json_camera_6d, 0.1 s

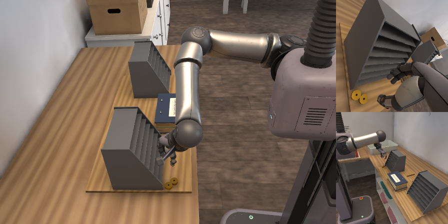R 1 142 862, 6 77 64, -50 -53 69, 34, tips 12 16 104, 20 63 105, 5 63 105, -8 34 56. Base. Camera 1561, -6 -77 -64
{"arm": {"position": [0.001, 0.142, 0.862], "rotation": [-0.866, 0.356, -0.351, -0.497, -0.529, 0.688], "gripper": 0.034, "thumb": [0.012, 0.016, 0.104], "index": [0.020, 0.063, 0.105], "middle": [0.005, 0.063, 0.105], "ring": [-0.008, 0.034, 0.056]}, "base": [0.000, 0.000, 0.000]}

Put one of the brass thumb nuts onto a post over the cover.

{"arm": {"position": [0.013, 0.179, 0.892], "rotation": [-0.930, 0.274, -0.245, -0.363, -0.576, 0.732], "gripper": 0.034, "thumb": [0.012, 0.016, 0.104], "index": [0.020, 0.063, 0.105], "middle": [0.005, 0.063, 0.105], "ring": [-0.008, 0.034, 0.056]}, "base": [0.000, 0.000, 0.000]}
